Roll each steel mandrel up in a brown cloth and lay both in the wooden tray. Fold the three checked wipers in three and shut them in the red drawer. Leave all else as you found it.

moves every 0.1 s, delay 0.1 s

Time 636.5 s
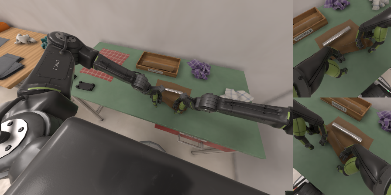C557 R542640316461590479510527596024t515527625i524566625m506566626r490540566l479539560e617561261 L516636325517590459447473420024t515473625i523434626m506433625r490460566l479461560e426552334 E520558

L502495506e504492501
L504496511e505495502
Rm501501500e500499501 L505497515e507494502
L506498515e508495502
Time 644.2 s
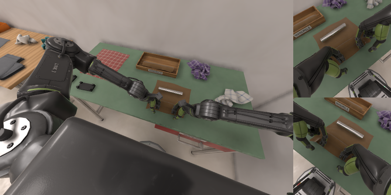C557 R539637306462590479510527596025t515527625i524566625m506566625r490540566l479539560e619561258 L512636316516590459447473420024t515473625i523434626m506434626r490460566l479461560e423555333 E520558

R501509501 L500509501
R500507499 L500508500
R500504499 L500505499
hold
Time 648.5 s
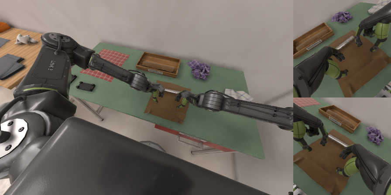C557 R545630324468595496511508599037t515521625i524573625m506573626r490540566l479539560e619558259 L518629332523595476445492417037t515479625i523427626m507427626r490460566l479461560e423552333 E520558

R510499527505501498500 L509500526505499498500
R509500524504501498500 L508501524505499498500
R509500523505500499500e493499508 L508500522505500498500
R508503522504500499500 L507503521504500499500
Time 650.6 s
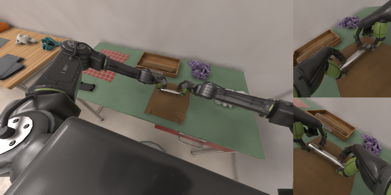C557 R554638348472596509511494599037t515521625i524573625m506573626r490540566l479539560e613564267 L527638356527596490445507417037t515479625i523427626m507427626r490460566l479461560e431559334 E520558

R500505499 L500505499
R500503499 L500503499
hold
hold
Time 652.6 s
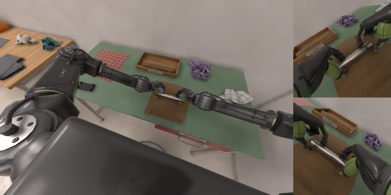C557 R549641335472596510511493599037t515521625i524573625m506573626r490540566l479539560e616569260 L523640345528596490445507417037t515479625i524427626m507427626r490460566l479461560e425563332 E520558

R495500487 L496499486
R495499487i499499500 L495500487e497500499
R496499488 L495500487
R496499489 L495499488
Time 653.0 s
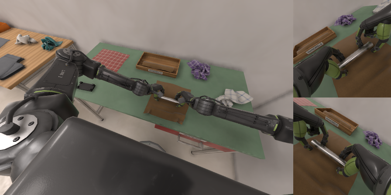C557 R547641329472596510511493599037t515521625i523572625m506573626r490540566l479539560e617570258 L520640339528596490445507417037t515479625i524427626m507427626r490460566l479461560e423565332 E520558

R496499489 L496499488
R496499489i501501500e501500498 L496499488
R496499488e501500498 L496500488
R496499489e501501498 L496500488
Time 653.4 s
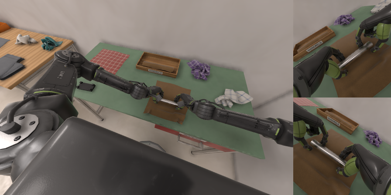C557 R546641325472596510511493599037t515521625i524573625m506573626r490540566l479539560e618571256 L519640335528596490445507417037t515479625i524427626m507427626r490460566l479461560e422566331 E520558

R496500490 L496500489
R497500490 L497499490
R497499491 L497499491
R497499492 L497499491
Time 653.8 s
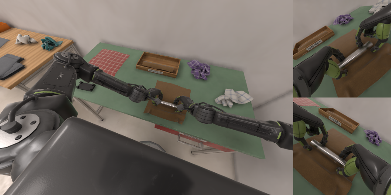C557 R544641321472596509511493599037t515521625i524573625m506573626r490540566l479539560e618572255 L517640331528596490445507417037t515479625i524427626m507427626r490460566l479461560e420567330 E520558

R497499493 L498499493
R498499495 L499500495i500502500
hold
hold
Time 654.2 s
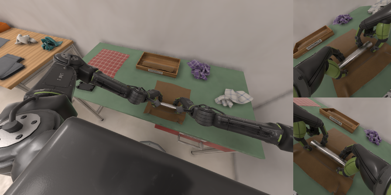C557 R543641319472596510511493599037t515521625i524573625m506573626r490540566l479539560e619573254 L517640328528596490445507417037t515479625i524427626m507427626r490460566l479461560e420568330 E520558

hold
Li500499500
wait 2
R500491499 L500491500
R500483500 L500482500e499487502
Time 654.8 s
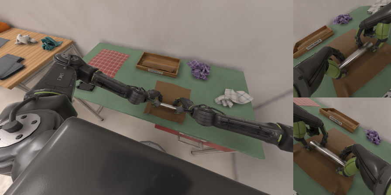C557 R543641319472596509511493599037t515521625i524573625m506573626r490540566l479539560e619573254 L517640328528596490445507417037t515479625i524427626m507427626r490460566l479461560e420568330 E520558

R500480500 L499479500e499486502
R499481499 L499481499e499486502
R499484499501497498500 L499485499501503500500
R500488498501493497500 L499489499502507501500
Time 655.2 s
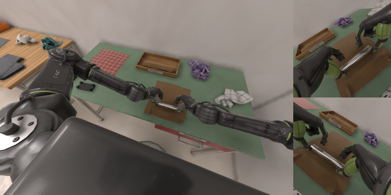C557 R543634319472596510511493599037t515521625i524573625m506573626r490540566l479539560e620569254 L516633328528596490445507417037t515479625i524427626m507427626r490460566l479461560e419563330 E520558

R501491496501489497500 L497492498503511502500
R501492494502487496500 L495493496504513502500
R502493491502486496500 L493493494504514502500
R503493489502486495500e506482494 L491494493504514503500
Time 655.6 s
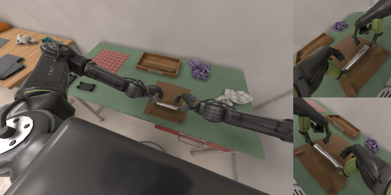C557 R544630318476597508496491599037t515521625i524573625m506573626r490540566l479539560e621564253 L515629328524597490434509426037t515479625i524427626m507427626r490460566l479461560e416558330 E520558

R504494487502485495500 L490495492505515503500
R503495487502485495500 L489495492505515502500
R503496486501485495500 L489496492504515502500e493483497
R503496487501484495500 L489497492504515503500
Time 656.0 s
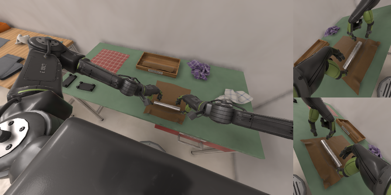C557 R546628313481598506476489596037t515521625i524573625m506573626r490540566l479539560e624557249 L511628325519598492420511441037t515479625i524427626m507427626r490460566l479461560e412552329 E520558

R503497488501484496500 L491498491504516503500
R501499489501485496500 L492498491504516502500e496491498
R500499490501485496500 L493499492503516502500e497493498
R499499490500484497500 L494499493502516502500e501490500
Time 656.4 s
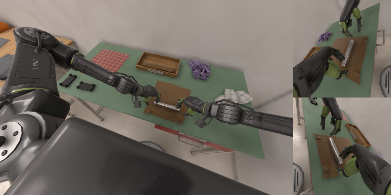C557 R547627308487599504451490587037t515521625i524573625m506573626r490540566l479539560e625550248 L506627322513599495407511465037t515479625i524427626m507427626r490460566l479461560e410546328 E520558

R499499491500484497500 L495499493502515502500e504487501
R499500491500485497500e495480509 L495499493502515502500e508484502
R499500491500485497500e494483509 L495500493502515502500e510482503
R499499492500486497500e492481511 L496500493502514502500e515479505
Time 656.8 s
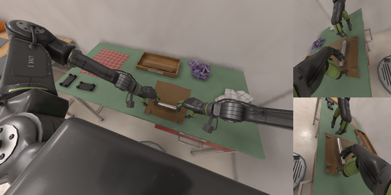C557 R547627304491600502431493572037t515521625i524573625m506573626r490540566l479539560e624541250 L504627319509600496401508488037t515479625i524427626m507427626r490460566l479461560e411541328 E520558

R499500492500486497500e490479514 L496500492502513502500e518478504
R498500492500487497500 L496500493502513502500e520477504
R498501493500488497500e484475518 L496501494501512502500e518483503
R498501494500489498500e488484514 L497501494501511501500e512490502
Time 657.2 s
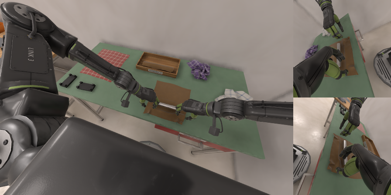C557 R547627301495600501419495558037t515521625i524573625m506573626r490540566l479539560e619532256 L502627317506600497400506506037t515479625i524427626m507427626r490460566l479461560e418532329 E520558

R498501494501490498500e495496507 L498501494502510501500e507496502
R498501494501491498500e502507500 L498500495502509501500e502502501
R498501495500494499500 L499500495501506501500e500504501
Le500503501
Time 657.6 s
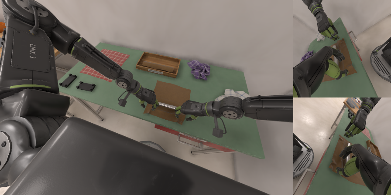C557 R547628299498600501411498545037t515521625i524573625m506573626r490540566l479539560e617530258 L501628315503600499402504522037t515479625i524427626m507427626r490460566l479461560e421530330 E520558

hold
hold
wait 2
Lt500501500i500498500
Lt500508501i500490502m499495501r500500503l500501501
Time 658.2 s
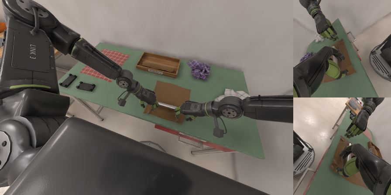C557 R547628298498600501409498542037t515521625i524573625m506573626r490540566l479539560e618531258 L501628315503600499403503525037t515479625i524427626m507427626r490460566l479461560e420530330 E520558

Lt500520501i499479501m499484501r499499525l501503513
Lt500524500i498476499m498476501r497473550l499491537
Lt500524497i498479497m498479500r497444549l495458546
Lm498483498r499444527l492433525
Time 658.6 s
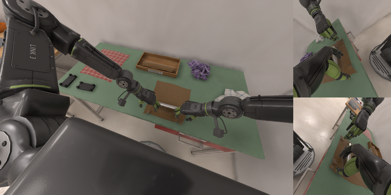C557 R547628298498600501409498542037t515521625i524573625m506573626r490540566l479539560e618531258 L501628315503600499403503525081t515501626i522403626m505406627r488447609l479459589e420530330 E520558

Lr500463505l494450505
Lm500495499r500483498l499478494
Lr500491498l500492496
Rt500499500i500501500
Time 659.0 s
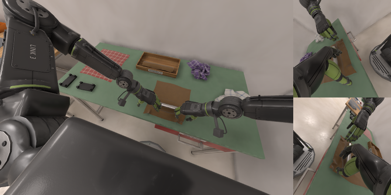C557 R547628298498600501409498542037t515521625i524573625m506573626r490540566l479539560e618531258 L501628315503600499403503525096t515512623i522395624m504394625r487396622l472400604e420530330 E520558

Rt500492501i499509502m500505501r500499504l500500501
Rt500481501i498521501m500516501r499503526l501498514
Rt500474500i497524500m499526501r498529550l499509537
Rt500477498i498521497m498522500r498555548l493541546
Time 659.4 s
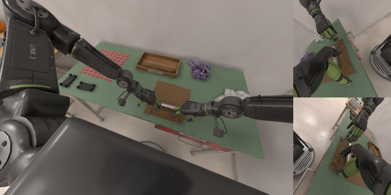C557 R547628298498600501409498542064t515507626i523589627m506584627r489539585l480536570e618531258 L501628315503600499403503525096t515512623i522395624m504394625r488393621l472396602e420530330 E520558

Rt500486497i499512497m498517498r499561525l492564526
Rr500533505l492553503
Rt500497499r500515498l499526492
Rr500507498l501508496
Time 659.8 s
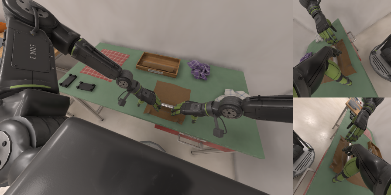C557 R547628298498600501409498542096t515489623i521605625m504605626r488600623l471596606e618531258 L501628315503600499403503525096t515512623i522395624m504394625r488393621l472396602e420530330 E520558

hold
hold
hold
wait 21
Le488516499
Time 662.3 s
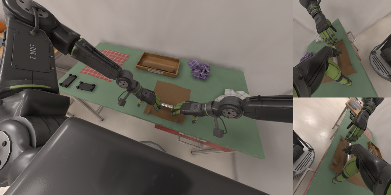C557 R547628298498600501409498542096t515488623i521605624m504606625r488607621l472604602e618531258 L501628315503600499403503525096t515512623i522395624m504394625r488393621l472396602e420530330 E520558

Le479528497
L499500499500500500500e478530496
Le483530495
L499499499e483528494
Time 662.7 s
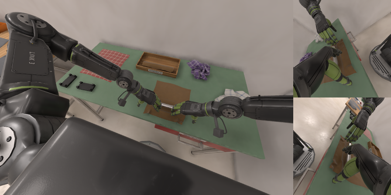C557 R547628298498600501409498542096t515488623i521605624m504606625r488607621l472604602e618531258 L501628314503600499403503525096t515512623i522395624m504394625r488393621l472396602e413539329 E520558

Le485526494
Le488526493
Le490525493
Le492525493
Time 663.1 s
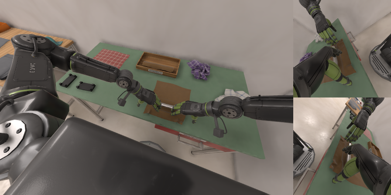C557 R547628298498600501409498542096t515488623i521605624m504606625r488607621l472604602e618531258 L501627314503600499403503525096t515512623i522395624m504394625r488393621l472395602e407551326 E520558

L500499500e493525492
Le494525492
Le495521492
hold
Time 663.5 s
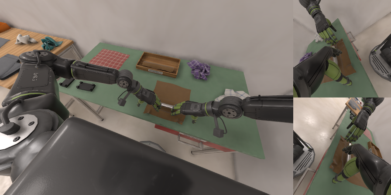C557 R547628298498600501409498542096t515488623i521605624m504606625r488607621l472604602e618531258 L501628315503600499403503525096t515512623i522395624m504394625r488393621l472395602e403562322 E520558

hold
L500499499
hold
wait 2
Re507513493
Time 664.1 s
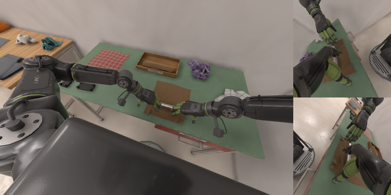C557 R547628298498600501409498542096t515488623i521605624m504606625r488607621l472604602e618531258 L501628315503600499403503525096t515512623i522395624m504394625r488393621l472395602e402565321 E520558

Re513525486
Re514529484
Re511529485
Re509529486
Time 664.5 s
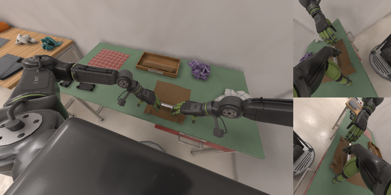C557 R547628298498600501409498542096t515488623i521605624m504606625r488607621l472604602e622539253 L501628315503600499403503525096t515512623i522395624m504394625r488393621l472395602e403564321 E520558

Re508529486
R500499499e505527486
Re504525488
Re502526489
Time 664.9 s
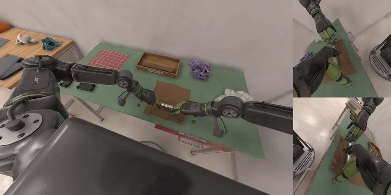C557 R547628298498600501409498542096t515488623i521605624m504606625r488607621l472604602e625551247 L501628315503600499403503525096t515512623i522395624m504394625r488393621l472395602e402565321 E520558

Re501526489
R500499499e500525489
Re498523491
R500500499
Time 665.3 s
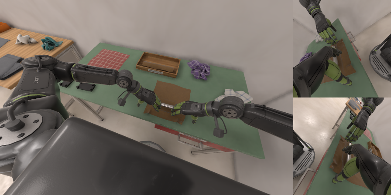C557 R547628298498600501409498542096t515488623i521605624m504606625r488607621l472604602e626562242 L501628315503600499403503525096t515512623i522395624m504394625r488393621l472395602e402565321 E520558

R500499499
hold
hold
hold
R499501499t500517501i500488501m500488500r500487500l500491505 L500500499t500483502i499512501m500512500r500512500l500509505
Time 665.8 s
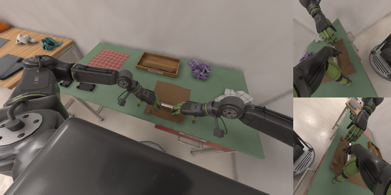C557 R547628298498600501409498542096t515488623i521605624m504606625r488607621l472604602e626565241 L501628315503600499403503525096t515512623i522395624m504394625r488393621l472395602e402565321 E520558

R499502499 L501502499500500501500
R498503500t500514500i500488500m500488500r500488500l500491504 L501503498t500485501i500512500m500511500r500512500l500509504
R498504500500500499500t500512500i500489500m500488500r500487500l501491503 L501503498t500490500i500510500m500512500r500512500l501510503
R498504500t500513500i500488500m500488500r500487500l500491502 L501504499t500489500i500511500m500512500r500512500l500508502
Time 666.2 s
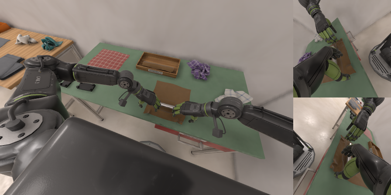C557 R546629298498600501409498542074t515504624i521592625m504594625r488593621l472595607e625566241 L501629314502600499403502525074t515496625i521408625m504406625r488406622l472405607e403565322 E520558

R498504500t500507500i500488500m500488500r500488500l500491501 L501504499t500490500i500511500m500512500r500512500l500509501
R498504500t500504500i500496500m500495500r500495500l500494500 L501504499t500497500i500505500m500505500r500505500l500507501
R498505499t500503500i500496500m500495500r500496500l500495500 L502504498t500498500i500505500m500505500r500505500l500506500
R498505500m500499500l500496500 L502504498t500502500i500501500m500501500l500504500
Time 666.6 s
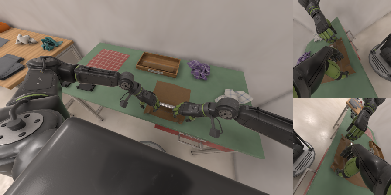C557 R546631299499600501409499542050t515515624i521579626m504580625r488579621l472583609e625567242 L502631314502600499403502525050t515485625i521420626m504420626r488420622l472417609e404566322 E520558

R498505500t501512498i500492499m500497499 L502504499t500493499i500505500m500503500r500503500
R497504500t500503500i500497500m500499500 L501504499501500501500t500498500i500502500l500501500
R497504500499500500500t500498500i500501500m500499500 L501504499t500492499i500505499m500504499
R498505500 L501504499t500501500i500499500m500501500
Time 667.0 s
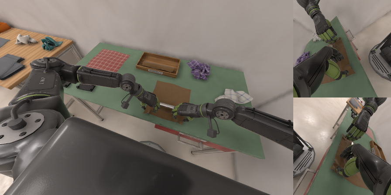C557 R545634299499600501409499542038t515522624i521574625m504577625r488577621l472579609e624568243 L502634314501600500403501525043t515482625i521424626m504423625r488423622l472421609e405567323 E520558

R498505500m500499500 L502504499
R498504500 L502504498
R498503499 L501504498
R498503499 L501503499
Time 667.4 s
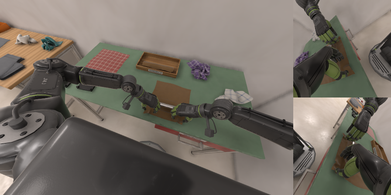C557 R544636299499600500409499542043t515518624i521576625m504576625r488577621l472579609e623570245 L503636314501600499403501525043t515482624i521424626m504424625r488423622l472421609e407569323 E520558

R498503500 L501502499
hold
hold
hold
R500501499 L499501499
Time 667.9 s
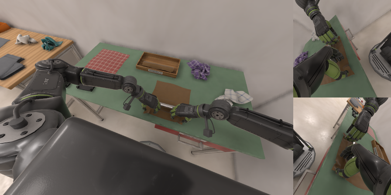C557 R543638300499600500409499542043t515518624i521576625m504576625r488577621l472579609e623571245 L504637314501600500403501525043t515482624i521424626m504424625r488423622l472421609e407569323 E520558

R500503499 L499503499
R500504499 L500504499
R500505499 L500505499
R500505499 L500505499
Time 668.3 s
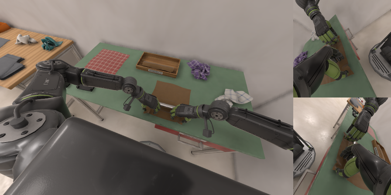C557 R543639300499600500409499542043t515518624i521576625m504576625r488577621l472579609e623571245 L504638314501600500403501525043t515482624i521424626m504424625r488423622l472421609e407570323 E520558

R500505499 L500505499
R500505499 L500505499
R499505499 L499505499
R499504499 L499504499
